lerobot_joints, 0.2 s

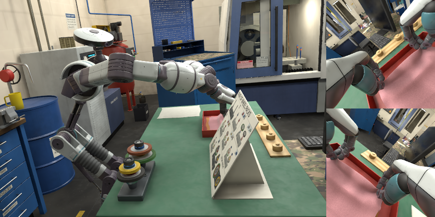R joints -40 131 54 87 78 -39 45, 898 -339 55, 0 0 -100, 100 5 0, 0, tips 22 51 150, 30 70 153, 6 68 153. L joints 116 11 -89 71 58 -62 50, 915 -152 54, 0 0 -100, -96 29 0, 0, tips 22 -52 151, 30 -70 154, 6 -70 153. Torso joints 386. Base. Camera 668 -1687 546, -9 96 -28, 99 6 -11
{"right_j1.pos": -39.9, "right_j2.pos": 131.0, "right_j3.pos": 54.1, "right_j4.pos": 86.6, "right_j5.pos": 77.8, "right_j6.pos": -39.4, "right_j7.pos": 44.5, "right_grip.pos": 0, "right_thumb_x.pos": 22.3, "right_thumb_y.pos": 50.9, "right_thumb_z.pos": 150.4, "right_index_x.pos": 30.0, "right_index_y.pos": 69.5, "right_index_z.pos": 153.3, "right_middle_x.pos": 5.8, "right_middle_y.pos": 68.5, "right_middle_z.pos": 152.8, "left_j1.pos": 116.5, "left_j2.pos": 10.8, "left_j3.pos": -89.4, "left_j4.pos": 70.6, "left_j5.pos": 58.4, "left_j6.pos": -62.3, "left_j7.pos": 50.1, "left_grip.pos": 0, "left_thumb_x.pos": 22.1, "left_thumb_y.pos": -51.8, "left_thumb_z.pos": 151.1, "left_index_x.pos": 30.0, "left_index_y.pos": -70.5, "left_index_z.pos": 154.0, "left_middle_x.pos": 5.8, "left_middle_y.pos": -69.7, "left_middle_z.pos": 153.0, "t1.pos": 386.1, "forward.pos": 0.0, "left.pos": 0.0, "turn_left.pos": 0.0}

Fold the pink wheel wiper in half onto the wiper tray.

{"right_j1.pos": -39.9, "right_j2.pos": 131.0, "right_j3.pos": 54.1, "right_j4.pos": 86.7, "right_j5.pos": 77.7, "right_j6.pos": -39.4, "right_j7.pos": 44.6, "right_grip.pos": 13, "right_thumb_x.pos": 21.3, "right_thumb_y.pos": 39.3, "right_thumb_z.pos": 152.9, "right_index_x.pos": 29.9, "right_index_y.pos": 77.1, "right_index_z.pos": 154.2, "right_middle_x.pos": 5.8, "right_middle_y.pos": 77.7, "right_middle_z.pos": 154.3, "left_j1.pos": 116.5, "left_j2.pos": 10.8, "left_j3.pos": -89.4, "left_j4.pos": 70.7, "left_j5.pos": 58.3, "left_j6.pos": -62.3, "left_j7.pos": 50.3, "left_grip.pos": 13, "left_thumb_x.pos": 21.1, "left_thumb_y.pos": -39.3, "left_thumb_z.pos": 152.5, "left_index_x.pos": 30.0, "left_index_y.pos": -77.0, "left_index_z.pos": 154.4, "left_middle_x.pos": 5.8, "left_middle_y.pos": -77.3, "left_middle_z.pos": 154.0, "t1.pos": 386.1, "forward.pos": 0.1, "left.pos": 0.0, "turn_left.pos": 0.0}
